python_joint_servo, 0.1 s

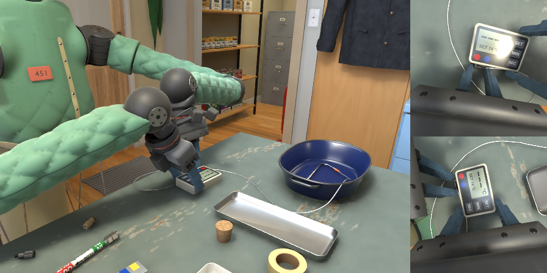R joints 57 41 -57 116 -103 81 -12, 711 -71 825, 11 45 -88, 97 -23 0, 65. L joints 69 31 -73 119 -116 98 67, 676 2 817, 23 -5 -97, -23 -97 0, 25. Torso joints 527. Camera 1071 -594 1166, -48 80 -35, 86 52 1
right.servo_j([1.001, 0.724, -0.988, 2.023, -1.794, 1.422, -0.210])
right.gripper.move(0.065)
left.servo_j([1.211, 0.549, -1.273, 2.071, -2.032, 1.713, 1.176])
left.gripper.move(0.025)
torso.move(0.527)

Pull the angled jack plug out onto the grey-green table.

right.servo_j([1.001, 0.724, -0.988, 2.022, -1.794, 1.423, -0.210])
right.gripper.move(0.054)
left.servo_j([1.208, 0.552, -1.273, 2.087, -2.033, 1.718, 1.189])
left.gripper.move(0.000)
